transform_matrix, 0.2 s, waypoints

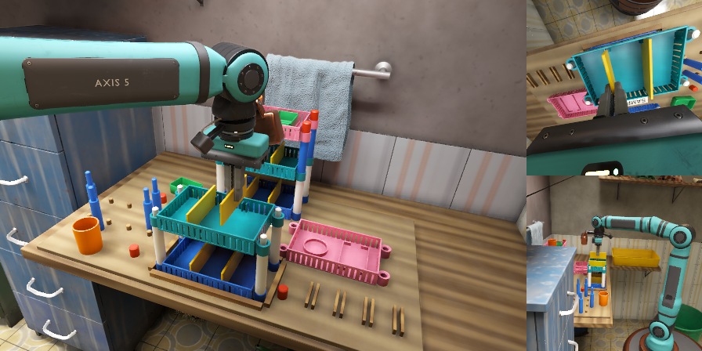R 558 -177 213, 1 0 -100, -24 97 0, 4. Camera 111 -514 563, 75 46 -48, 55 -84 5
matrix: -0.971 -0.239 0.008 0.558 -0.239 0.971 0.004 -0.177 -0.008 0.002 -1.000 0.213; gripper: 0.004

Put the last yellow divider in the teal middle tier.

matrix: -0.971 -0.239 0.008 0.558 -0.239 0.971 0.004 -0.178 -0.009 0.002 -1.000 0.206; gripper: 0.000
